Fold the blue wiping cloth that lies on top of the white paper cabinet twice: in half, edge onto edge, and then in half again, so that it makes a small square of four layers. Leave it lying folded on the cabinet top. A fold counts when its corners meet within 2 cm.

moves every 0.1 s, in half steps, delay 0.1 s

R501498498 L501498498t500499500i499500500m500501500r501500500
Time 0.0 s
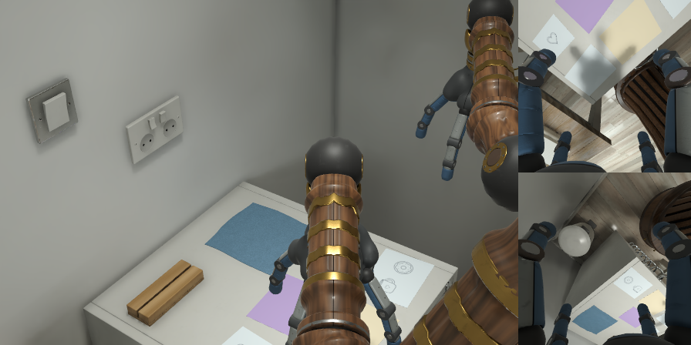C535 R598703549500600500439500421195t500390679i609500679m500609679r391500679e584648447 L518711446500600500561500579195t500610679i610500679m500390679r390500679e513650343

R480488501498494503500t500506500i494500500m500494500r506500500 L492486519503506499500t500494500i494500500m500506500r506500500
R445472506496486509500t500512500i489500500m500489500r511500500 L477466548509514497500t500488500i488500500m500512500r512500500
R420462511494482513500t500511500i489500500m500489500r511500500e467474528 L465456566514518497500t500489500i489500500m500512500r512500500e463476540
R414460512494480513500t500508500i489500500m500489500r511500500e460468531 L462454571514518497500t500492500i489500500m500511500r511500500e455470542
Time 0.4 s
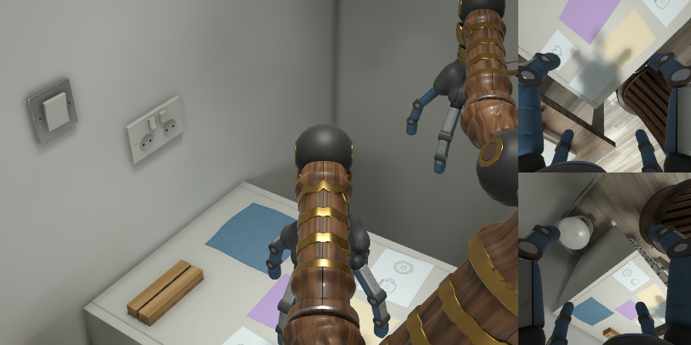C535 R587698550495600497446494416178t500401679i599500679m500599679r401500679e580646450 L513706455502600505568495573177t500598679i598500679m500402679r402500679e509648348

R417460512494480513500t500505500i489500500m500489500r511500500e461468532 L463452572515520496500t500495500i489500500m500511500r511500500e458468541
R418460510493480514500t500505500i489500500m500489500r511500500e464468531 L465450570517520497500t500495500i489500500m500511500r511500500e460468541
R418458510494480515500t500506500i489500500m500489500r511500500e465464534 L465450570517520497500t500494500i489500500m500511500r511500500e461466539
R418458510495480514500t500507500i489500500m500489500r511500500e466462532 L465450570517520497500t500493500i489500500m500511500r511500500e463464540
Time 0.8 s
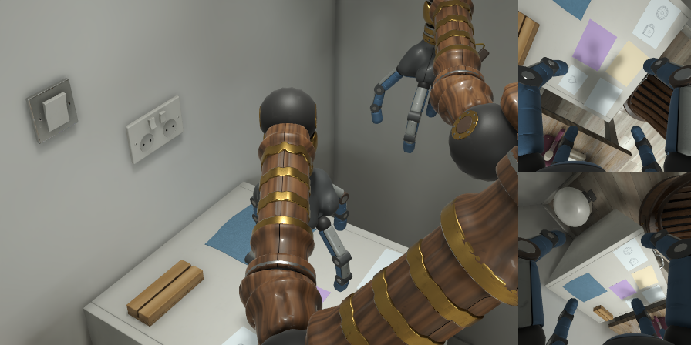C535 R570691553487599491459486410160t500408679i587500679m500587679r413500679e574640456 L506697470506599514577487563159t500592679i587500679m500413679r413500679e502642356

R418458510495480514500t500508500i489500500m500489500r511500500e465460534 L463452569517518497500t500492500i489500500m500511500r511500500e465462541
R418460510493480514500t500508500i489500500m500489500r511500500e465458537 L463452569515518496500t500491500i489500500m500511500r511500500e466462542
R418460510493480514500t500509500i489500500m500489500r511500500e469458539 L463452569515520496500t500491500i488500500m500512500r512500500e470460545
R417458512494480515500t500509500i489500500m500489500r511500500e470456537 L463452569517520497500t500491500i488500500m500512500r512500500e471458546
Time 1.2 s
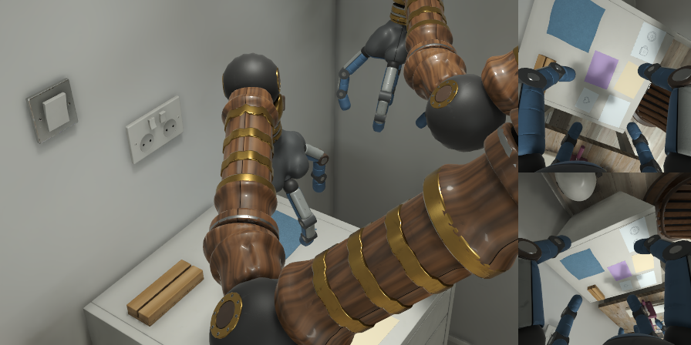C535 R551682555480596483475478406136t500418679i574500679m500574679r426500679e567632462 L498686486512597523585478549135t500582679i573500679m500427679r427500679e494634365

R417458512494480515500t500509500i488500500m500488500r512500500e471454539 L463452569517518497500t500491500i488500500m500512500r512500500e476458546
R417458509495480514500t500509500i488500500m500488500r512500500e473452540 L463452569517518497500t500491500i488500500m500512500r512500500e480458551
R418458510495480514500t500510500i488500500m500488500r512500500e475450541 L463452569517520497500t500489500i488500500m500512500r512500500e480456554
R418458510494482515500t500512500i487500500m500487500r513500500e477450545 L463452569517520497500t500488500i488500500m500512500r512500500e483454556
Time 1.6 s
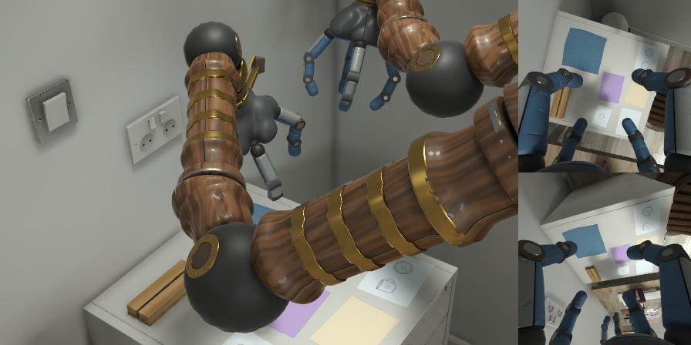C535 R532673557473593475493473404111t500430679i560500679m500560679r440500679e561622470 L489676502519593531590471532109t500570679i559500679m500441679r441500679e488624376

R417460512493482514500t500512500i489500500m500489500r511500500e481448550 L463452569517518497500t500488500i494500500m500506500r506500500
R417460512494480513500t500513500i494500500m500494500r506500500e482444551 L463452569514518497500t500487500i494500500m500506500r506500500
R418460510495480514500t500513500i496500500m500496500r504500500e486444553 L465452570514518497500t500487500i496500500
R418458510494480515500t500504499i493500498m500493498r507500498e492442555 L465450570517518497500t500497499i493500498m500507498r507500498
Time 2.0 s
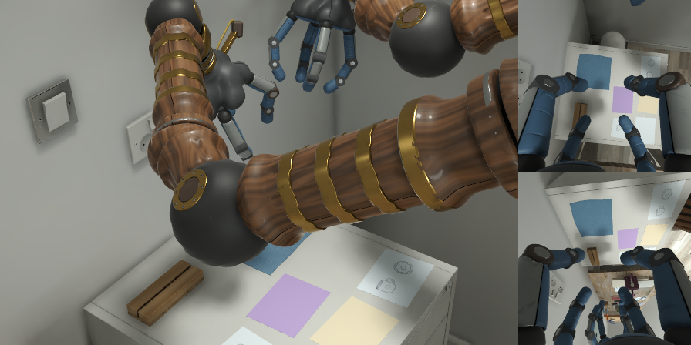C535 R511663560469588465513467406081t500448679i548500679m500548679r452500679e555608482 L480664521528588538593465513080t500551679i549500679m500452679r452500679e485611392

R441468506497486512500t500509497i483500495m500483495r517500495 L475464548513514499500t500490496i482500494m500518494r518500494
R476484500t500503499i498500499m500498499r501500499 L490484518t500497499i497500499m500503499r503500499
Rt500508498i494500498m500494498r506500498 Lt500490498i492500498m500508498r508500498
Rt500499502i509500503m500509503r491500503 L502496494t500502502i509500503m500491503r491500503
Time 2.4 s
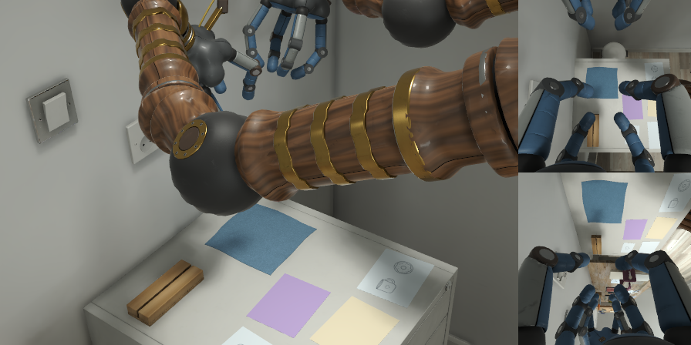C535 R502659561467586461521466408065t500454678i539500677m500539677r461500677e554603487 L477660528531586540593464505064t500545677i539500676m500461676r461500676e485606399

Rr493500502
hold
L501502498m500496501r496500501
L502502497
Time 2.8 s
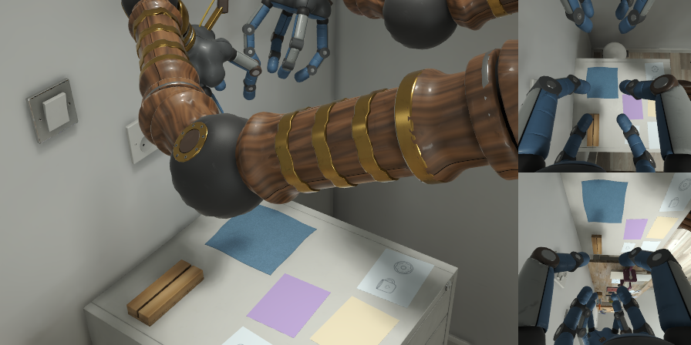C535 R502659561467586461520466408073t500453679i546500679m500546679r454500679e554603487 L476659527531586541593464505073t500547679i546500679m500454679r454500679e485606398

Ri501500500
R503498495
R503498495
hold
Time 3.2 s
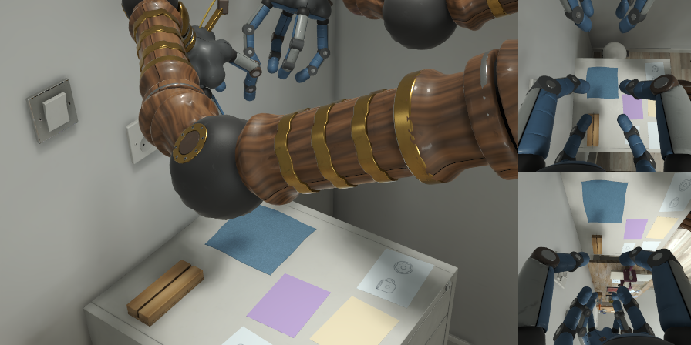C535 R503660561467586461520467408074t500453679i546500679m500546679r454500679e554603487 L477660527531586541593464505074t500547679i546500679m500453679r453500679e485606398

hold
R501502498 L501502498
R501510498e504506512 L501510498e504506512
R502518497e504516512 L502518497e502516511
R504526498e502524511 L502526497e502524511
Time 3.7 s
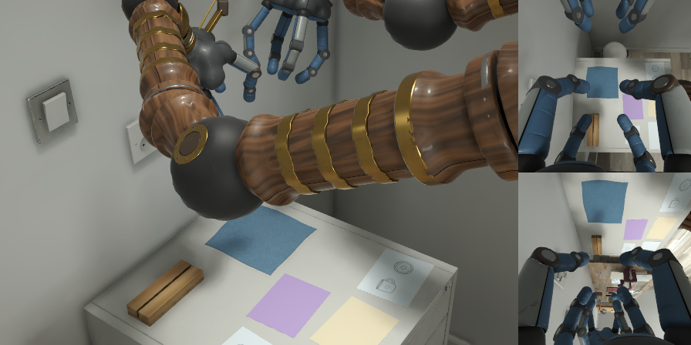C535 R502661561467586461520466408074t500453679i547500679m500546679r454500679e554604487 L476661527531586541593464505074t500547679i546500679m500453679r453500679e485607398

R501532498e502528511 L501530498e502530511
R501538498e504534512 L502538497e502536511
R502544497e504538512 L502544497e505538511
R504546498e507538512 L502546497e505538511
